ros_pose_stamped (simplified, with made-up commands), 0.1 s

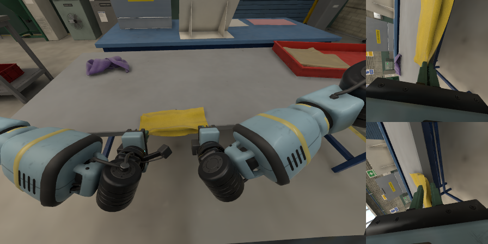R 507 -82 10, 89 1 -46, -46 -1 -89, 19. L 503 111 12, 89 -1 -46, -46 1 -89, 3. Base. Head -3 48. Camera 232 -4 373, 67 -3 -74, -5 -100 0
right_pose: {position: {x: 0.5068, y: -0.0823, z: 0.0104}, orientation: {x: -0.610, y: 0.600, z: -0.366, w: 0.366}}
right_gripper: {position: 0.0186}
left_pose: {position: {x: 0.5032, y: 0.1108, z: 0.0123}, orientation: {x: -0.599, y: 0.608, z: -0.371, w: 0.366}}
left_gripper: {position: 0.0028}
base: {forward: 0.0000, left: 0.0000, turn_left: 0.000}
head: {pan: -0.052, tilt: 0.840}

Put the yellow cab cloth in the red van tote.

right_pose: {position: {x: 0.5078, y: -0.0824, z: 0.0061}, orientation: {x: -0.610, y: 0.600, z: -0.365, w: 0.366}}
right_gripper: {position: 0.0514}
left_pose: {position: {x: 0.5033, y: 0.1107, z: 0.0123}, orientation: {x: -0.599, y: 0.608, z: -0.371, w: 0.366}}
left_gripper: {position: 0.0047}
base: {forward: 0.0001, left: 0.0000, turn_left: 0.000}
